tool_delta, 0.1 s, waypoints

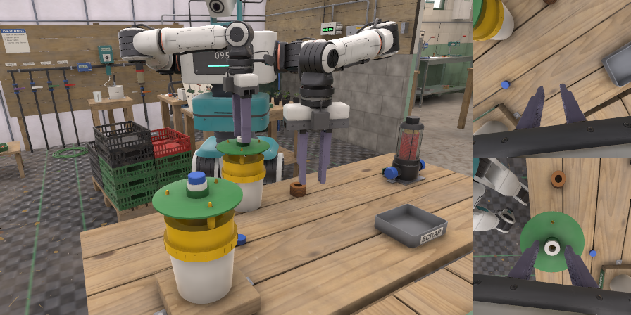R 8 240 852, 0 100 0, 30 0 -95, 54. L 162 292 669, 0 100 0, 100 0 5, 34. Base. Camera 452, -1 34 94, 100 3 0

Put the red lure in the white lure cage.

R497497480500501500500 L510475507500500500500 B500500500
